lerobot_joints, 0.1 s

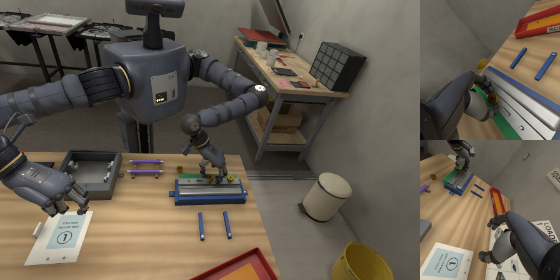R joints 121 115 -99 118 108 -82 -32, 327 -463 200, 0 0 -100, 80 60 0, 62, tips 15 8 125, 24 86 125, 6 86 125, -10 40 66, -22 39 60. L joints 85 5 -100 110 54 -106 130, 433 -35 69, 0 -1 -100, -90 -44 1, 35, tips 15 -22 124, 24 -72 125, 6 -71 125, -10 -40 66, -21 -39 60. Torso joints 698. Base. Camera 733 -495 670, -46 64 -61, 74 66 13
{"right_j1.pos": 120.9, "right_j2.pos": 115.4, "right_j3.pos": -98.6, "right_j4.pos": 117.6, "right_j5.pos": 107.6, "right_j6.pos": -81.6, "right_j7.pos": -31.7, "right_grip.pos": 65, "right_thumb_x.pos": 15.2, "right_thumb_y.pos": 8.2, "right_thumb_z.pos": 124.6, "right_index_x.pos": 24.2, "right_index_y.pos": 85.6, "right_index_z.pos": 125.5, "right_middle_x.pos": 6.5, "right_middle_y.pos": 85.8, "right_middle_z.pos": 125.0, "right_ring_x.pos": -10.1, "right_ring_y.pos": 39.9, "right_ring_z.pos": 65.7, "right_little_x.pos": -21.6, "right_little_y.pos": 38.8, "right_little_z.pos": 59.7, "left_j1.pos": 85.3, "left_j2.pos": 5.2, "left_j3.pos": -99.5, "left_j4.pos": 110.4, "left_j5.pos": 54.5, "left_j6.pos": -106.4, "left_j7.pos": 130.2, "left_grip.pos": 36, "left_thumb_x.pos": 14.8, "left_thumb_y.pos": -21.7, "left_thumb_z.pos": 124.3, "left_index_x.pos": 24.1, "left_index_y.pos": -71.7, "left_index_z.pos": 125.2, "left_middle_x.pos": 6.4, "left_middle_y.pos": -71.2, "left_middle_z.pos": 125.3, "left_ring_x.pos": -9.8, "left_ring_y.pos": -40.5, "left_ring_z.pos": 66.3, "left_little_x.pos": -21.0, "left_little_y.pos": -39.2, "left_little_z.pos": 59.5, "t1.pos": 698.4, "forward.pos": 0.0, "left.pos": 0.0, "turn_left.pos": 0.0}

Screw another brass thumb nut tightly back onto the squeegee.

{"right_j1.pos": 121.0, "right_j2.pos": 115.2, "right_j3.pos": -98.6, "right_j4.pos": 117.6, "right_j5.pos": 107.6, "right_j6.pos": -81.8, "right_j7.pos": -31.5, "right_grip.pos": 65, "right_thumb_x.pos": 15.2, "right_thumb_y.pos": 8.5, "right_thumb_z.pos": 124.6, "right_index_x.pos": 24.1, "right_index_y.pos": 85.7, "right_index_z.pos": 125.5, "right_middle_x.pos": 6.5, "right_middle_y.pos": 86.0, "right_middle_z.pos": 125.0, "right_ring_x.pos": -10.4, "right_ring_y.pos": 40.0, "right_ring_z.pos": 65.4, "right_little_x.pos": -21.3, "right_little_y.pos": 38.8, "right_little_z.pos": 59.8, "left_j1.pos": 86.6, "left_j2.pos": -2.1, "left_j3.pos": -99.8, "left_j4.pos": 97.9, "left_j5.pos": 69.4, "left_j6.pos": -114.2, "left_j7.pos": 153.7, "left_grip.pos": 36, "left_thumb_x.pos": 15.0, "left_thumb_y.pos": -21.7, "left_thumb_z.pos": 124.3, "left_index_x.pos": 24.1, "left_index_y.pos": -71.6, "left_index_z.pos": 125.1, "left_middle_x.pos": 6.5, "left_middle_y.pos": -71.2, "left_middle_z.pos": 125.3, "left_ring_x.pos": -9.9, "left_ring_y.pos": -40.4, "left_ring_z.pos": 65.6, "left_little_x.pos": -21.4, "left_little_y.pos": -39.2, "left_little_z.pos": 58.8, "t1.pos": 697.0, "forward.pos": 0.0, "left.pos": 0.0, "turn_left.pos": 0.0}
